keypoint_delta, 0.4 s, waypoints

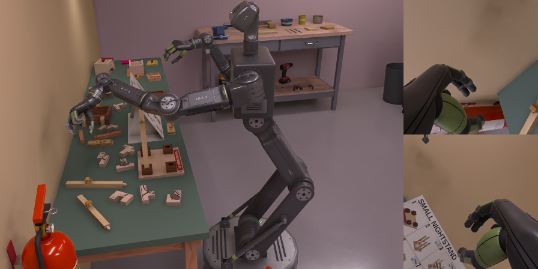R -184 561 2032, -68 73 1, -62 -57 -53, 35, tips 15 22 124, 24 72 125, 7 72 125, -10 40 66, -21 39 60. L -485 655 1363, 12 79 -60, 94 11 34, 42, tips 15 -18 124, 23 -75 126, 6 -75 125, -10 -40 66, -22 -39 60. Base. Camera 952, -1 44 90, 100 3 0

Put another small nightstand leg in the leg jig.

R501500501500500500500500500t500500500i500500500m500500500l500500500 L515505396471541592484546583t500500500i500500500m500500500r500500500l500500500 B500500500
